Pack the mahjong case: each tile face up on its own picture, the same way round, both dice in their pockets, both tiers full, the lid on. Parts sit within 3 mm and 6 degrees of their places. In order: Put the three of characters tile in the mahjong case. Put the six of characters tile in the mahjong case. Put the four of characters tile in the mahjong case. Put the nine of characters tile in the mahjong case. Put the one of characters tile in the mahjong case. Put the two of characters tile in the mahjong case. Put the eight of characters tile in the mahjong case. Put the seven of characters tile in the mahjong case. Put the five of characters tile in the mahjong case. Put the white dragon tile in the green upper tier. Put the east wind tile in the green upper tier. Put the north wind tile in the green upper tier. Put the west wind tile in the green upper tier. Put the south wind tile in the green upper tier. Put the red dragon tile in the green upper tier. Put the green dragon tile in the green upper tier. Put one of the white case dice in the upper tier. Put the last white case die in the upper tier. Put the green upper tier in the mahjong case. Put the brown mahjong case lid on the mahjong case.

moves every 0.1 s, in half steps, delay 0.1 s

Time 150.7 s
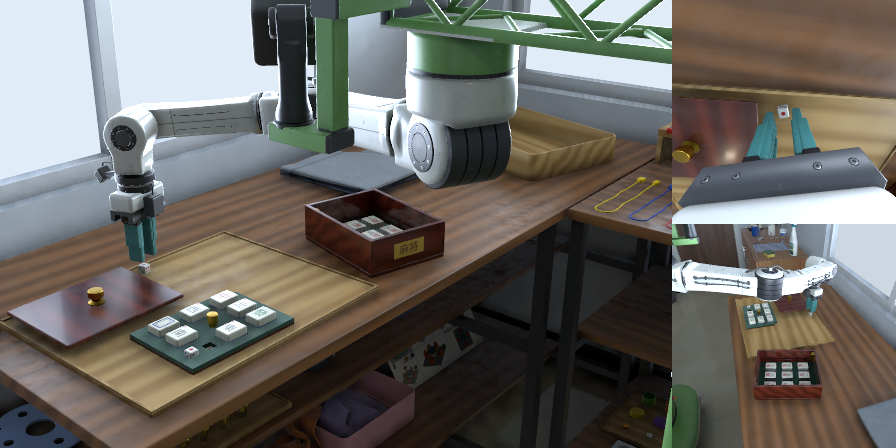C522 R410662603500600500543500590024e492593601

R500520498
R500518500
R500516500500500500483
R500512500
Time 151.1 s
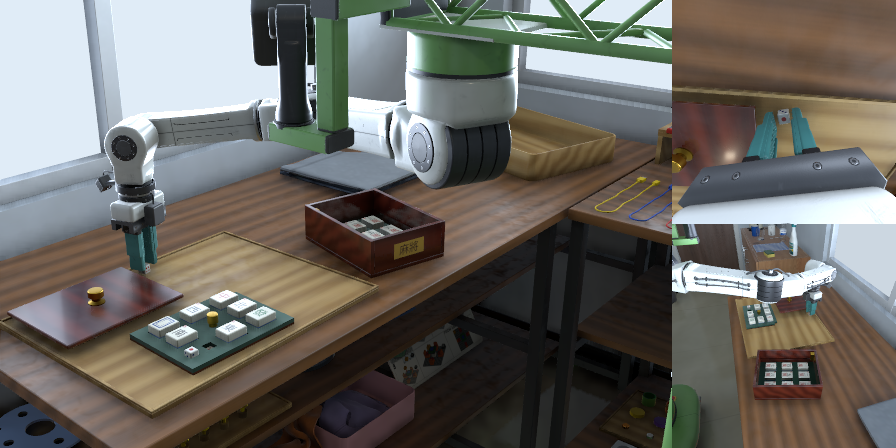C522 R410666603500600500543500590024e491595600

R500508500
hold
hold
hold
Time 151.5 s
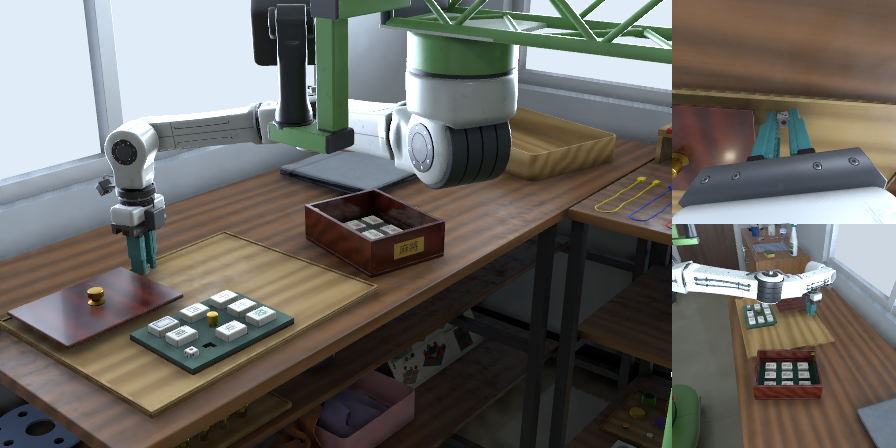C522 R410667603500600500543500590016e491596600

hold
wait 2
R500472500
R503446495500498500500
R517436469500480500500
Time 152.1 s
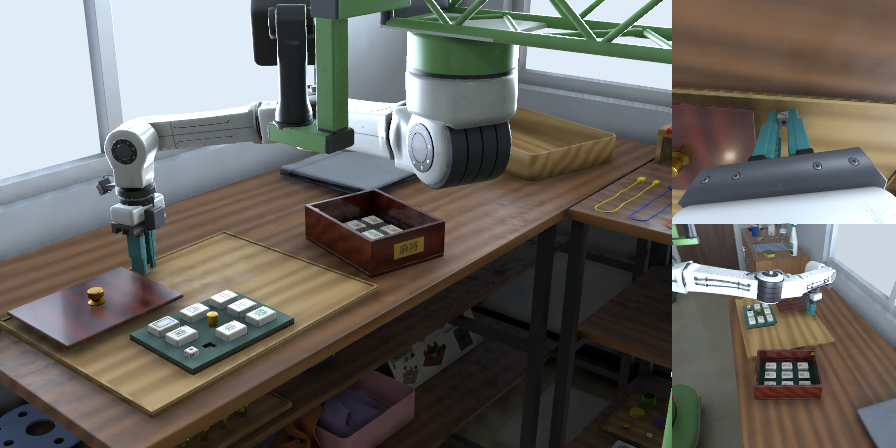C522 R410666603500600500543500590015e491595600

R535446436500462500500
R550462407500448500500
R561478389498442500500
R567490380499440498500e530504513
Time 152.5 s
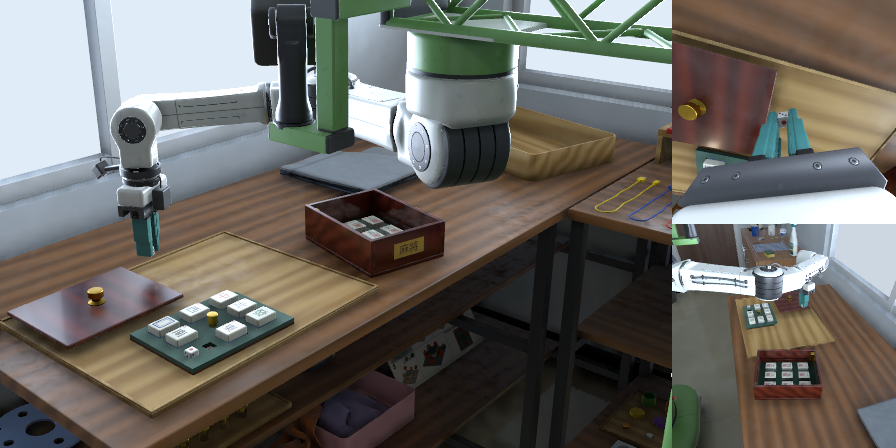C522 R416654592499600501520499598015e498589604

R569492379499440498500e521504509
R567494378498440500500
R567494378498438500500
R565494378499438498500
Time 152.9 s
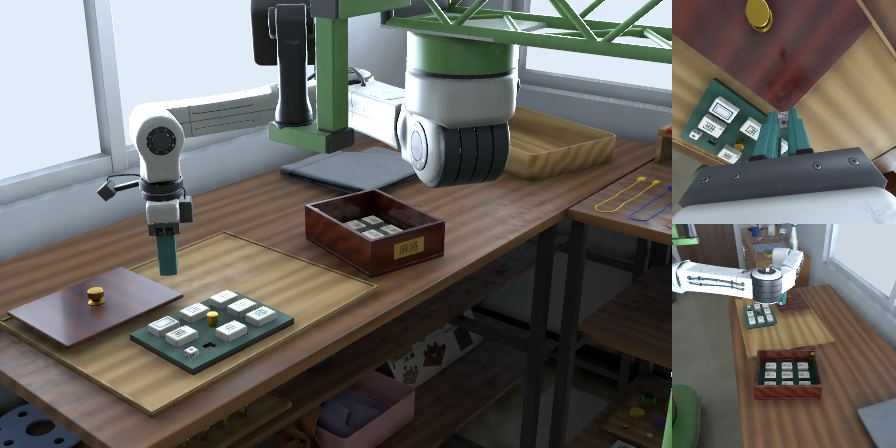C522 R430652567499600501477499597015e503589607

R565496378499440498500
R564498385498444500500
R557502398498450500500
R540510427500466500500
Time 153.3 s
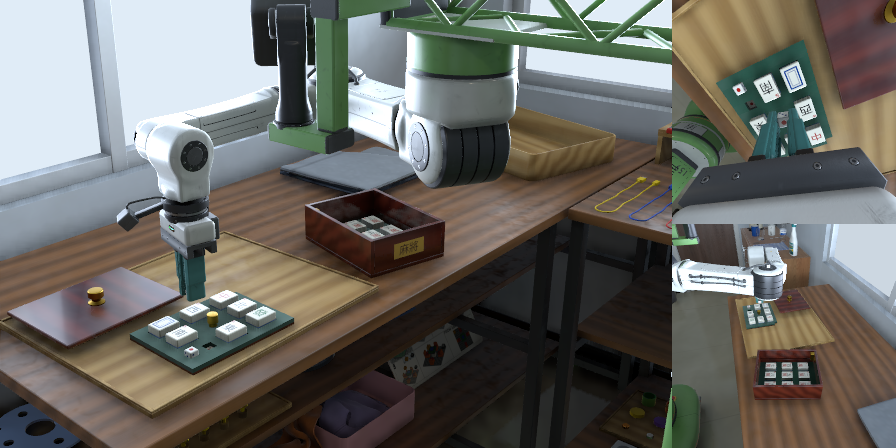C522 R444651542500600500438500579015e498588605

R523518456500480500500
R511514480
hold
hold
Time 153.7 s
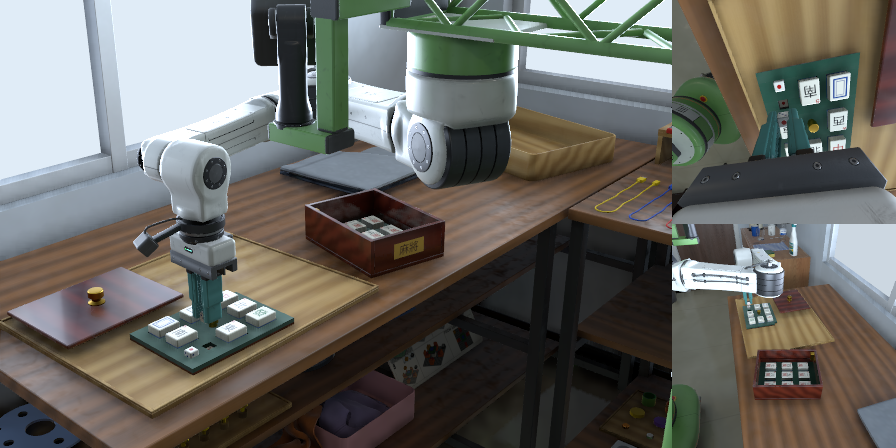C522 R450654532500600500426500567015e493589602

hold
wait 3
R498510500
R498522500
R500528500
